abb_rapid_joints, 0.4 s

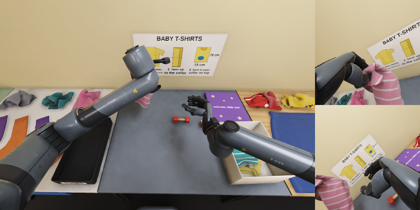R joints 11 69 -40 133 152 44 -7, 535 -136 301, 63 75 -17, 77 -64 1, 30, tips 17 23 123, 26 70 125, 6 70 125, -15 70 121. L joints 47 30 -44 108 -2 -92 75, 652 74 412, 42 2 -91, -86 -31 -41, 0, tips 18 -45 120, 25 -62 125, 6 -61 125, -13 -55 121. Torso joints 776. Base. Head 0 49. Camera 128 0 748, 66 0 -75, 0 -100 0
T_ROB_R: MoveAbsJ [11.0,69.4,-39.5,133.0,151.7,44.0,-6.7], vmax, fine, tool0;
T_ROB_R: g_MoveTo 30.3;
T_ROB_R: Set_thumb [17.0,23.4,123.4];
T_ROB_R: Set_index [25.6,70.0,124.6];
T_ROB_R: Set_middle [5.6,70.2,124.5];
T_ROB_R: Set_ring [-14.6,70.1,121.3];
T_ROB_L: MoveAbsJ [46.7,29.6,-44.5,107.8,-1.9,-92.4,74.5], vmax, fine, tool0;
T_ROB_L: g_MoveTo 0.2;
T_ROB_L: Set_thumb [18.3,-44.9,120.1];
T_ROB_L: Set_index [24.8,-61.7,124.5];
T_ROB_L: Set_middle [5.6,-61.5,124.6];
T_ROB_L: Set_ring [-13.3,-55.2,120.9];
Set_torso [775.8];
Set_base [0.0,0.0,0.0];
Set_head [0.1,48.7];

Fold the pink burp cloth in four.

T_ROB_R: MoveAbsJ [11.0,69.3,-39.6,132.9,151.6,44.0,-6.7], vmax, fine, tool0;
T_ROB_R: g_MoveTo 30.1;
T_ROB_R: Set_thumb [17.0,23.5,123.4];
T_ROB_R: Set_index [25.7,69.8,124.5];
T_ROB_R: Set_middle [5.6,70.9,124.1];
T_ROB_L: MoveAbsJ [47.6,31.0,-44.5,113.4,-1.4,-92.6,72.7], vmax, fine, tool0;
T_ROB_L: g_MoveTo 0.0;
T_ROB_L: Set_thumb [21.0,-65.6,109.8];
T_ROB_L: Set_index [22.8,-42.6,116.5];
T_ROB_L: Set_middle [5.6,-51.3,120.2];
T_ROB_L: Set_ring [-13.4,-55.7,120.8];
Set_base [-0.1,0.0,0.0];
Set_head [0.0,48.7];
